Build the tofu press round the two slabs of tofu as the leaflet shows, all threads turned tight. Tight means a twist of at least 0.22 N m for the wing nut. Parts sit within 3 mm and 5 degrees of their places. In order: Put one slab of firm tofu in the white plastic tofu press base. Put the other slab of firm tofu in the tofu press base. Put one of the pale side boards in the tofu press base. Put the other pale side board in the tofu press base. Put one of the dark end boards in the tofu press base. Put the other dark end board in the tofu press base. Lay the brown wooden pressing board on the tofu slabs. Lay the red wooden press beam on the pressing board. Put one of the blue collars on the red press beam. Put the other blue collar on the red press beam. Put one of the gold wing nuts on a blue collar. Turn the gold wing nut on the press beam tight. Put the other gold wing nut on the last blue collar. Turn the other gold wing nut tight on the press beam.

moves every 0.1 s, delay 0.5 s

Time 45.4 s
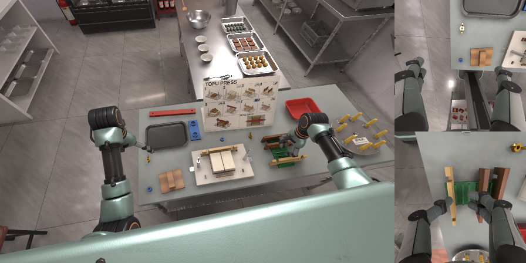C558 R610691339500600500482500598027t500477645i512522646m488521646e604610263 L432657320500600500599500517126t500575645i512426647m488426647e447626247

hold
R499499499
R499500499t500503500i500497500m500497500
R499503499t500504499i500497499m500496499
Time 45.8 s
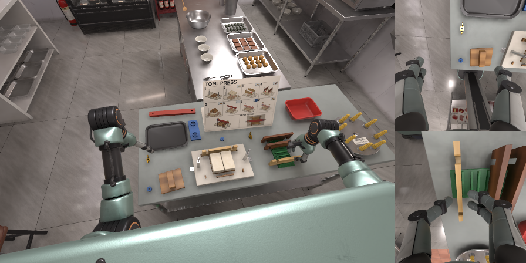C558 R616695336500600500482500598027t500477645i512522646m488521646e605609262 L431657320500600500599500517126t500575645i512426647m488426647e447626247

R499508499t500502500i500498500m500497500
R499515498500501500500t500505499i500496499m500496499
R499519498t500511496i500491497m500492497
R499517499t500501500i500499500m500499500
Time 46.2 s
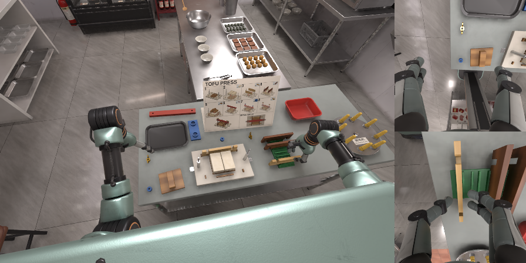C558 R616695336500600500482500598027t500477645i512522646m488521646e605609262 L432658320500600500599500517126t500575645i512426647m488426647e447626247

R499512499t500497501i500502501m500503501
R499505499t500493503m500505502
R499500498
Ri500501501
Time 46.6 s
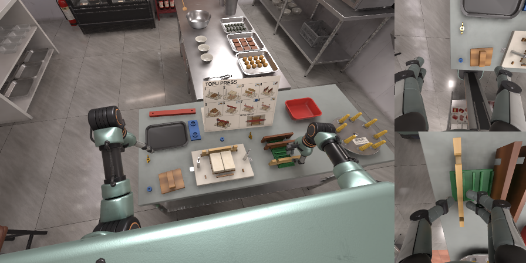C558 R616702336500600500483500599015t500484644i512516645m488516645e601612264 L432658320500600500599500517126t500575645i512426647m488426647e447626247

hold
Rt500504500i500497500m500496500
Rt500505500i500495500
Rt500505500i500495500m500495500
